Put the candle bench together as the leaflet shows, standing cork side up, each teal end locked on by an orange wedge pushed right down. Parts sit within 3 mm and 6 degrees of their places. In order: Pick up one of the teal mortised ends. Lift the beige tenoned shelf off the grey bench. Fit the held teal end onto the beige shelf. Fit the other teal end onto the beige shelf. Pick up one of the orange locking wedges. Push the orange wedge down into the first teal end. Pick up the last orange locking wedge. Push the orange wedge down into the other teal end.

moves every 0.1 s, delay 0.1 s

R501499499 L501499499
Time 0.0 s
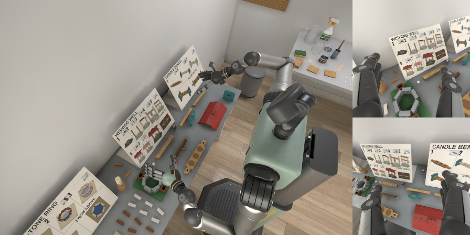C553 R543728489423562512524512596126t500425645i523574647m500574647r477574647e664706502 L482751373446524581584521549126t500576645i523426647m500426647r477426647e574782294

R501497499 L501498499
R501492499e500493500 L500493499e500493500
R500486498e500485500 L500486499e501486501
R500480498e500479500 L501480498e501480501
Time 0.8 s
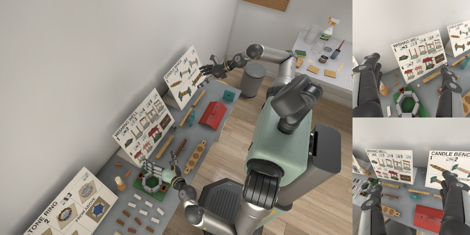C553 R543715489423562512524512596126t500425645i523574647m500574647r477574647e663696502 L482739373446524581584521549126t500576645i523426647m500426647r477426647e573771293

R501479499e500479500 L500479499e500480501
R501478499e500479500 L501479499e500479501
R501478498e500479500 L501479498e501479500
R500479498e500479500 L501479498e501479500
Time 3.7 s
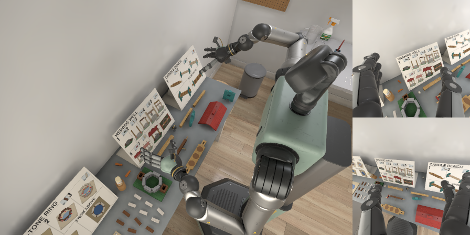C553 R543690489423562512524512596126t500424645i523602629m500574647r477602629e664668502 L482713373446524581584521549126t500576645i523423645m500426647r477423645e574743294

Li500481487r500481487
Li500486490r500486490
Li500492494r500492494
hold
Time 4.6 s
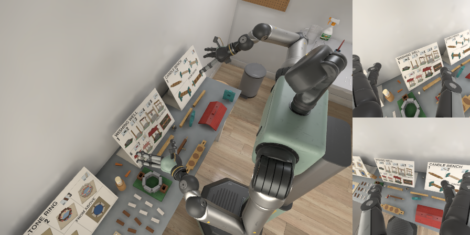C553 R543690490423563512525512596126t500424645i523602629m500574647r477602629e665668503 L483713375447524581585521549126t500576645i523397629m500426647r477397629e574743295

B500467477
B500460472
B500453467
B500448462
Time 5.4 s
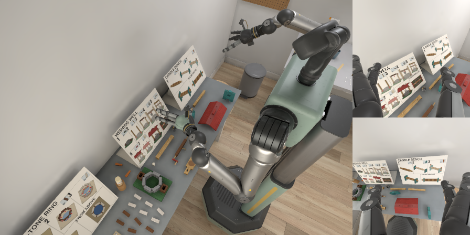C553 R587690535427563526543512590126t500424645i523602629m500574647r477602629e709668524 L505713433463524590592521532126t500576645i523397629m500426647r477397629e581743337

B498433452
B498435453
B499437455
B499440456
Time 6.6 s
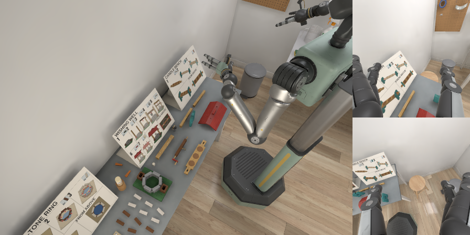C553 R684690591439562549570512571126t500424645i523602629m500574647r477602629e794667541 L573713522495524597598522500126t500576645i523397629m500426647r477397629e611743407

hold
hold
hold
hold
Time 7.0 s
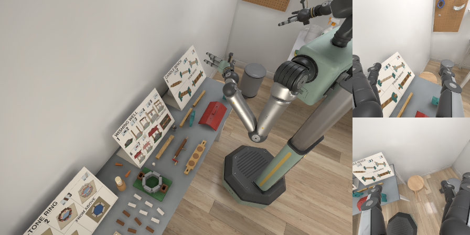C553 R686690592440562550571512570126t500424645i523602629m500574647r477602629e797667541 L575713524496524597598521499126t500576645i523397629m500426647r477397629e613743409

hold
hold
Re498503502
L499500498
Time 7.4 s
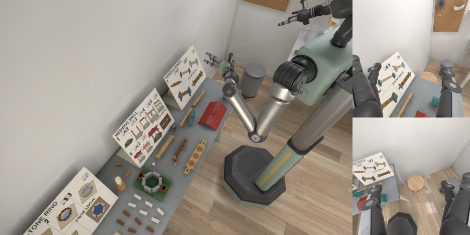C553 R687690592440562550571512570126t500424645i523602629m500574647r477602629e797668541 L575713525496524597598522499126t500576645i523397629m500426647r477397629e613743409

Re497508503
Re496510504
Re494509505
R501499499e495510504
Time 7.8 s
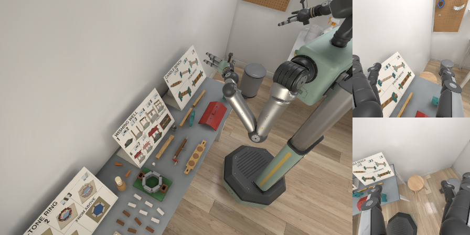C553 R686690592440562550570512570126t500424645i523602629m500574647r477602629e796671542 L575713525496524597598521499126t500576645i523397629m500426647r477397629e613743409

Re495511504
Re493512505
R501499498e491513506
Re491514506
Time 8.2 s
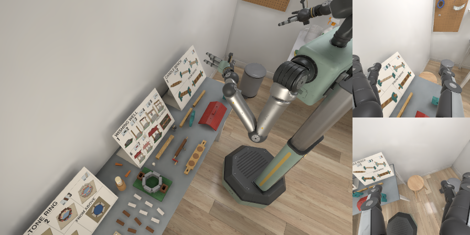C553 R686690592440562550570512570126t500424645i523602629m500574647r477602629e793676544 L575713525496524597598521499126t500576645i523397629m500426647r477397629e613743409

Re490515506
Re490513506
R500499499
hold
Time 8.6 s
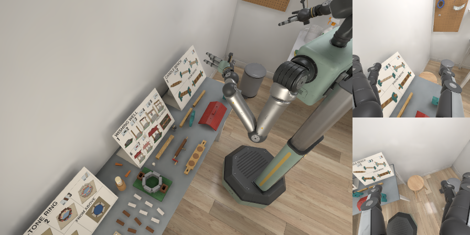C553 R686690592439562549570513570126t500424645i523602629m500574647r477602629e789683546 L575713525496524597598522499126t500576645i523397629m500426647r477397629e613743409

hold
hold
hold
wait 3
R499505499500501499500t500502500m500498500e503495499 L502505498499501500500t500498500m500503500
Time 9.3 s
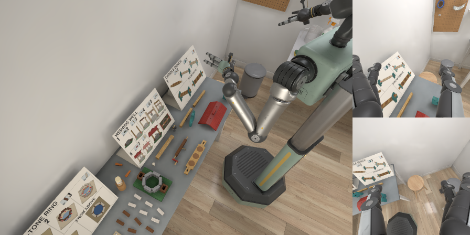C553 R686690592440562549570512570126t500424645i523602629m500574647r477602629e789683547 L575713525496524597598521499126t500576645i523397629m500426647r477397629e613743409

R498513499500502498500t500506500m500494500e508490496 L505512498497502500500t500494500m500506500
R497523500500502497500t500509500m500491500e510487494 L508522499495504499500t500491500m500509500
R496531501499503497500t500510500m500490500e507488496 L511531499493505499500t500490500m500510500
R495540503498504496500t500510500m500490500 L515540499490507499500t500496501i500501501m500505501r500501501
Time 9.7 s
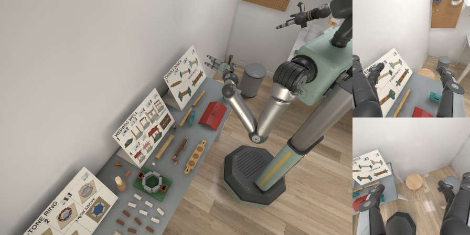C553 R686697593443565551573510568117t500432645i523602629m500566647r477602629e791679545 L578720525500529596598521493117t500568645i523397629m500434647r477397629e613743408

R494545504499504495500t500508500m500490500e499493504 L517545499489508498500t500488503i500504504m500520503r500504504
R494544503499504495500t500507499m500489499e496495507 L515544499489507498500t500502499i500501500m500501499r500501500
R495539503499504496500t500506499m500489499e495490508 L514539499490507499500t500500498i500499499m500499498r500499499e491496493
R497538503499504496500t500506500m500489500e492506508 L514537499491507499500t500501498e484494489
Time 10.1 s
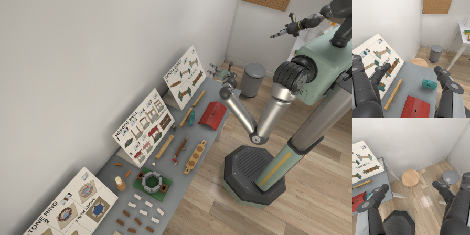C553 R683716595451570552577507563094t500441645i523602629m500553647r477602629e791675547 L585739525511544589597517480100t500563647i523400631m500445648r477400631e613742406

R496544503499505495500t500507500m500495500e485535506 L516543499490507499500t500496500i500499499m500506500r500499499
R493547502499505495500t500508500m500496500e480550503 L517546499489508498500t500498500i500499500m500499500r500499500
R493546501498506495500t500509500m500498500e478547501 L518547500488509498500
R495543497496508496500t500502500i500499501m500490500r500499501e477541499 L518547501488508499500
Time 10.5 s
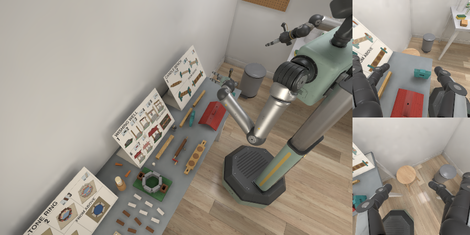C553 R681736597460574554582503558079t500448645i523602629m500545646r477602629e786686549 L592759524521557579594511467101t500562645i523397629m500443647r477397629e609741404

R495537490493512498500t500498499i500501500m500499500r500501500e473535502 L518546500489508499500
R496530485491515499500t500500499e471525509 L516540499490507499500
R497520483492515500500t500504500e471514513 L511529499493505499500
R497513483492514500500t500505500e473505517 L507519499495503499500
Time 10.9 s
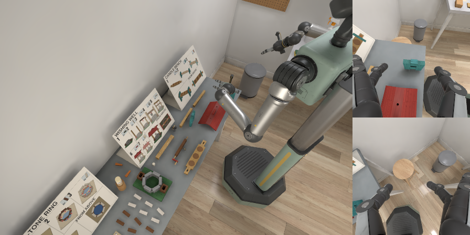C553 R679751593471581551591506542076t500450645i523603629m500543646r477603629e775701551 L599778525530568567590504456104t500562645i523398630m500440647r477398630e606742409

R497511483492514501500e474487525 L507516499496503499500
R498510484493514501500e477471532 L505511499497502500500
R500509485493514501500e478466531 L503506499
R500509485493513500500e477468528 L501504499499501500500
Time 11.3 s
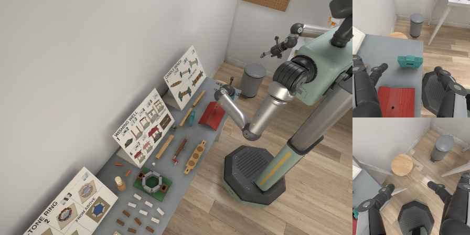C553 R677756587479585548597511522073t500454645i523602630m500544646r477602630e766696561 L601784524533571562588501453104t500562645i523398630m500440647r477398630e606742412

R500509485493512500500e473471522 L501504499499501500500
R498510482493514500500e469472523 L501502499
R497512479492517500500e461473522
R498513478492519500500e457475518
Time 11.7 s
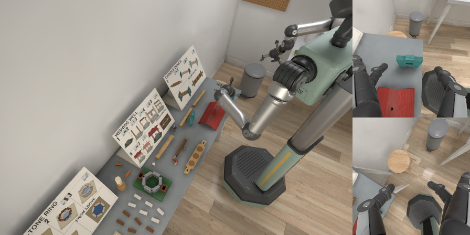C553 R676761580487590543599514500072t500454645i523602630m500544646r477602630e755683571 L602786525533572561588500452104t500562645i523398630m500440647r477398630e606742412

R498516476492522499500e453480515
R497518473491525498500e447484511
R496518471492528498500e445486508
R496518471493528498500e446489502
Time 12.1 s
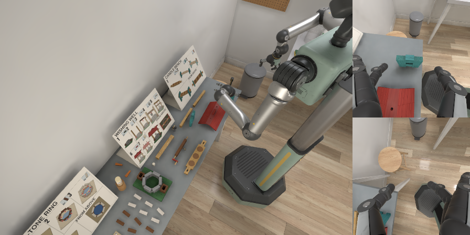C553 R675768570501594533593511466072t500454645i523602630m500544646r477602630e735674579 L602786525533572561588500452104t500562645i523398630m500440647r477398630e606742412

R497519471494528497500e447488499
R497518471495527496500e449490496
R497516474496525496500e456492494
R498514478497521497500e468499493
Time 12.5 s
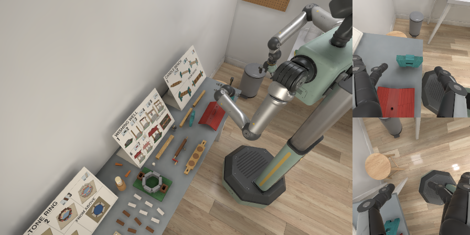C553 R674777557517596522572504431072t500454645i523602630m500544646r477602630e712669579 L601786524533572561588500452104t500562645i523398630m500440647r477398630e606742412

R498510484497515498500e481501495
R500507489498510498500e489503497
R501503495499506499500e494501498
hold
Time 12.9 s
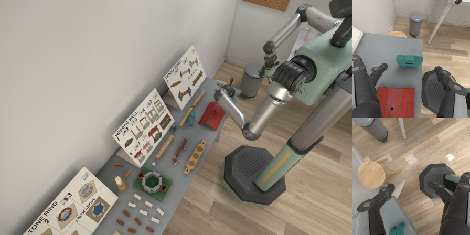C553 R673781551524596515556500417072t500454645i523602630m500544646r477602630e702669577 L601786524533572561588500452104t500562645i523398630m500440647r477398630e606742412

hold
hold
R500499499
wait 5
R502499499 L501499499
hold
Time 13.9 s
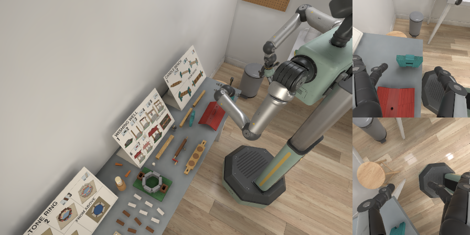C553 R673781551524596515555499417072t500454645i523602630m500544646r477602630e702669577 L601786524533572561588500452104t500562645i523398630m500440647r477398630e606742412

hold
L501499499
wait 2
L501503501
L501507503
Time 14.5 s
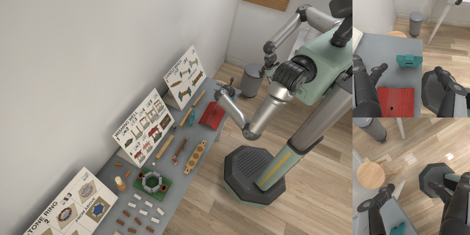C553 R673781551524596515555499417072t500454645i523602630m500544646r477602630e702669577 L602786524533572561588500452104t500562645i523398630m500440647r477398630e606742412

L502513508500499500500
L503518511
L504520512
L505519512
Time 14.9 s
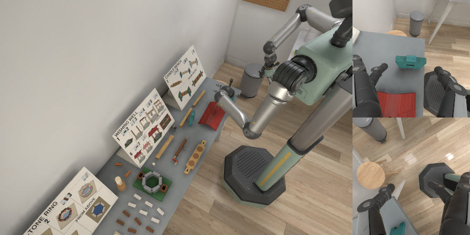C553 R673781551524596515555499417072t500454645i523602630m500544646r477602630e702669577 L602793528533572561588500452104t500562645i523398630m500440647r477398630e607743414

L506516511
L506513508
L504509505
L502505503
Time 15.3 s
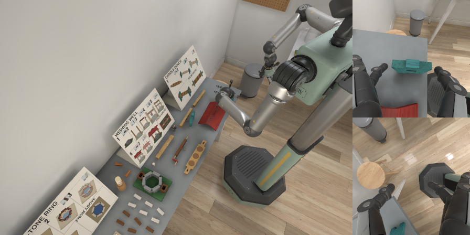C553 R673781551524596515555499417072t500454645i523602630m500544646r477602630e702669577 L604800533533572561588500452104t500562645i523398630m500440647r477398630e609744418

L501501501
L501500500
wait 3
Lt500498500i500499499m500503500r500499499
L500499499t500494500m500506500
Lt500491500m500509500
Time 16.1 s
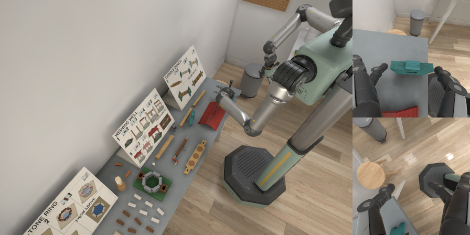C553 R673781551524596515555499417072t500454645i523602630m500544646r477602630e702669577 L605801533533572561588500453103t500561645i523398630m500441647r477398630e610744419

Lt500490500m500511500
Lt500492500m500512499
Lt500494500m500505500
Lt500494500m500504499
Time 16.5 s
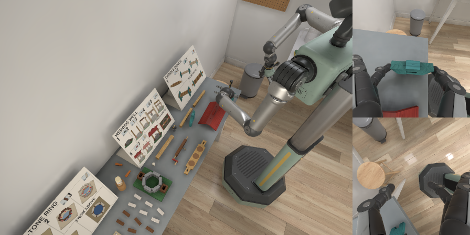C553 R673781551524596515555499417072t500454645i523602630m500544646r477602630e702669577 L605801533533572561588500453082t500552645i523399631m500453646r477399631e610744419

Lt500501500m500508500
Lt500489500i500501501m500527497r500501501
Lt500477498i500504503m500543490r500504503
Lt500470496i500507506m500545486r500507506
